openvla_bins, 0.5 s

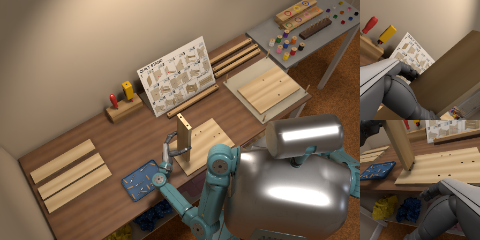R 223 274 1604, -56 80 22, -53 -55 65, 96, tips 15 -12 123, 21 104 125, 4 107 125. L 13 97 1534, 82 -50 27, 57 70 -44, 84, tips 16 1 125, 21 -97 126, 4 -98 126. Base. Camera 2397, -2 -51 -86

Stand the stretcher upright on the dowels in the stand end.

128 128 128 128 128 128 254 128 128 128 128 128 128 128 128 128 126 128 126 128 128 128 183 128 128 128 128 128 128 128 128 128 128 128 128
